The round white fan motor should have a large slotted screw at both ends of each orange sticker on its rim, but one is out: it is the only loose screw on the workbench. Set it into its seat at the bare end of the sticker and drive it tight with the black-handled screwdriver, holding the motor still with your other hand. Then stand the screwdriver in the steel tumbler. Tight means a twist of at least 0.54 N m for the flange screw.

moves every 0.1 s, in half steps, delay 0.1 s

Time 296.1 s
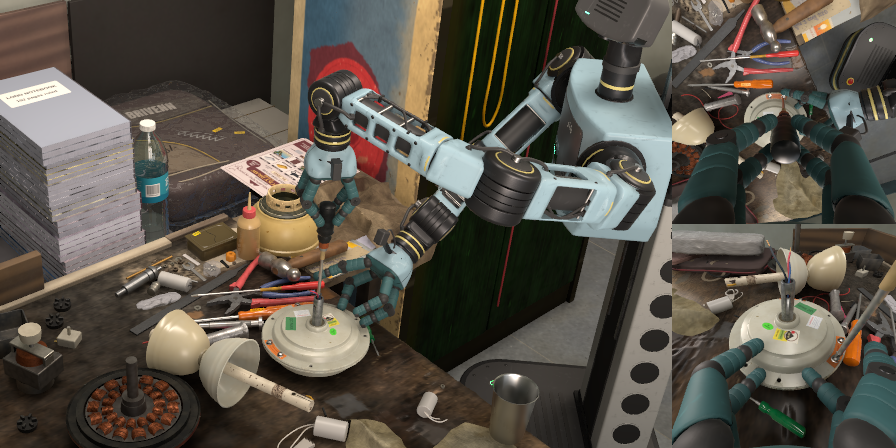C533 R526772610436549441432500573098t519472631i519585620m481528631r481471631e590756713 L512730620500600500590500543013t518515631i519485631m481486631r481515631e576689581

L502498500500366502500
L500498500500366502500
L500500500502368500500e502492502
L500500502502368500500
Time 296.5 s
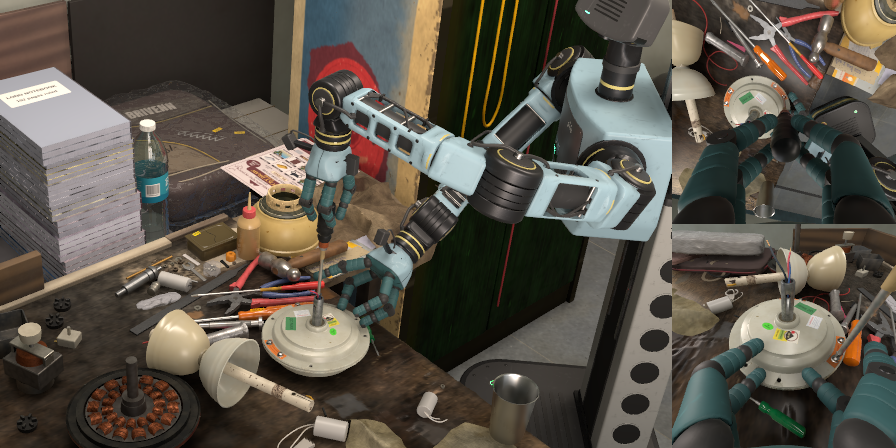C533 R526772610436549441432500573098t519472631i519585620m481528631r481471631e590756713 L512730620500600500530500595013t518515631i519485631m481486631r481515631e576688581

L502500502500368500500
L502500502500368500500
L500500500500374500500e502490504
L500498500500412500500
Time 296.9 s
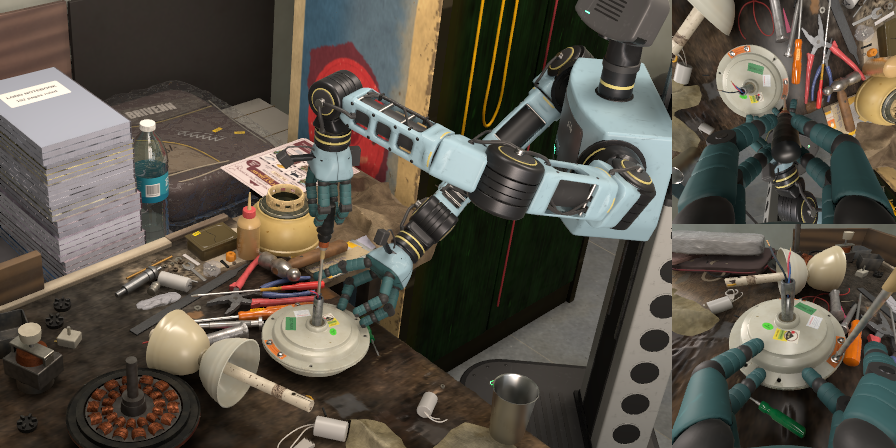C533 R526772610436549441432500573098t519472631i519585620m481528631r481471631e590755713 L512730620500600500453500588013t518515631i519485631m481486631r481515631e577686581

L500498500500454500500
hold
hold
hold
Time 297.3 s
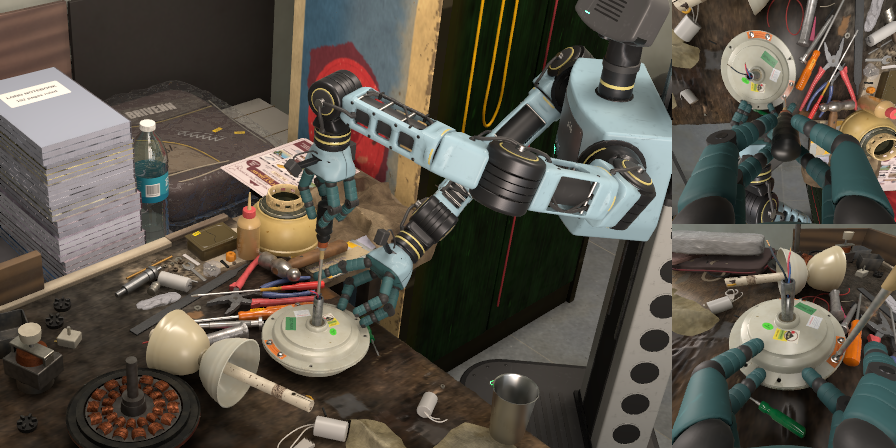C533 R526772610436549441432500573098t519472631i519585620m481528631r481471631e590756713 L512730620500600500436500577013t518515631i519485631m481486631r481515631e577685582

Lt500496500i500505500m500505500r500495500
hold
Lt500496500i500505500m500505500r500495500
Lt500495500i500505500m500505500r500495500
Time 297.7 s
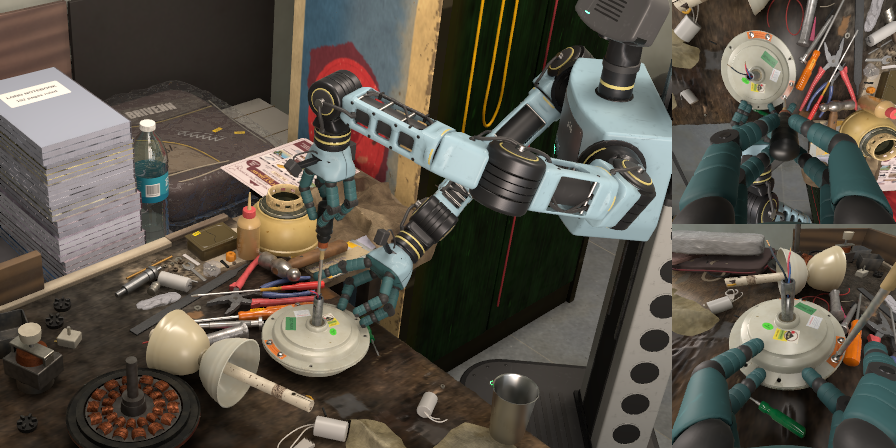C533 R526772610436549441432500573098t519472631i519585620m481528631r481471631e590756713 L512730620500600500436500577006t518511631i519489631m481490631r481511631e577685582

Li500500499m500505500r500494500
Lt500501500i500500499m500501500r500494499
Lt500494497i500512495m500510495r500489495
Lt500482490i500531482m500528482r500473483
